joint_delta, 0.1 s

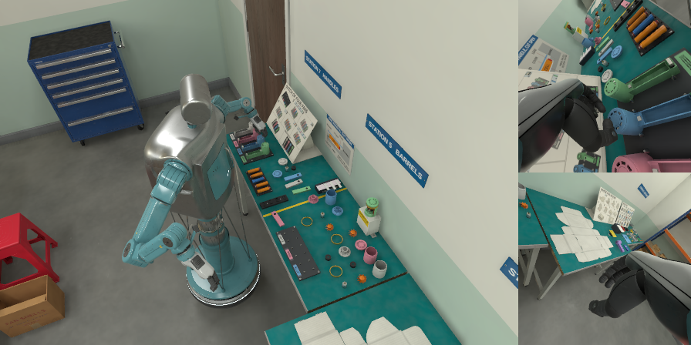R joints -21 50 63 132 59 -101 23, 287 -521 330, 1 0 -100, 91 -42 1, 38, tips 15 20 125, 21 73 125, 4 73 125. L joints -46 24 58 102 86 -68 -83, 135 557 86, 8 17 -98, -87 49 2, 7, tips 18 -31 106, 18 -63 108, 6 -43 74. Torso joints 397. Base. Camera 740 -1075 1536, -26 65 -71, 95 30 -7

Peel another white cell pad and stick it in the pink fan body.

R500500500500500500500501t500499500 L537497442574402545676501t500499500i500500500m500500500 B500500500
